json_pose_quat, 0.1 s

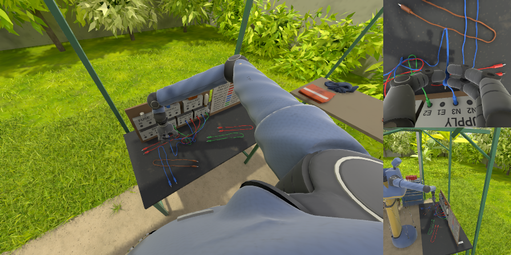R 707 -101 133, 3 -8 -100, 14 99 -7, 2, tips 0 -14 159, 15 9 160, -15 11 161. Base. Head -23 49. Camera 131 -37 909, 60 -26 -76, -40 -92 0
{"arm": {"position": [0.707, -0.101, 0.133], "rotation": [0.017, 0.069, 0.997, -0.037], "gripper": 0.002, "thumb": [0.000, -0.014, 0.159], "index": [0.015, 0.009, 0.160], "middle": [-0.015, 0.011, 0.161]}, "base": [0.000, 0.000, 0.000], "head": [-0.407, 0.851]}

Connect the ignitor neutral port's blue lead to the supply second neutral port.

{"arm": {"position": [0.731, -0.060, 0.130], "rotation": [0.024, -0.031, 0.999, -0.036], "gripper": 0.000, "thumb": [0.000, -0.003, 0.152], "index": [0.015, 0.001, 0.155], "middle": [-0.015, 0.000, 0.155]}}
